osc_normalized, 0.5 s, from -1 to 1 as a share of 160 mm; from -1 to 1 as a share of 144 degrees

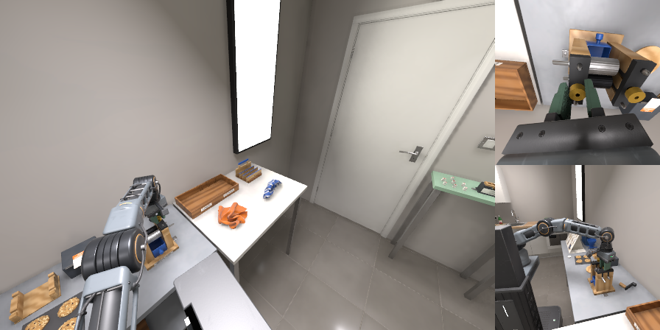R -151 -589 187, 0 0 -100, 91 41 0, 25. Base. Head -130 29. Camera -118 97 772, -56 -67 -49, -77 64 0

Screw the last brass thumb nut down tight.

[0.001, -0.002, -0.001, 0.000, -0.001, -0.422, 0.60, 0.000, 0.000, 0.000, 0.000, 0.000]
